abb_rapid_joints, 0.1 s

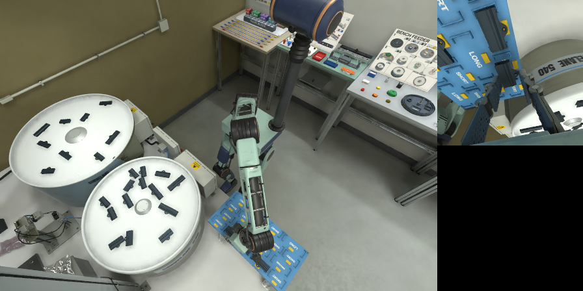R joints -35 55 16 70 -30 77 -32, 479 316 28, 0 -41 -91, 100 0 0, 37. Torso joints 423. Base. Camera 657 446 1011, -40 -41 -82, -70 72 -3
MoveAbsJ [-35.0,55.2,15.7,69.6,-30.1,77.2,-31.8], vmax, fine, tool0;
g_MoveTo 36.5;
Set_torso [423.4];
Set_base [0.0,0.0,0.0];

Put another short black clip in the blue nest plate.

MoveAbsJ [-35.0,55.8,15.6,69.6,-30.2,76.7,-31.6], vmax, fine, tool0;
g_MoveTo 30.8;
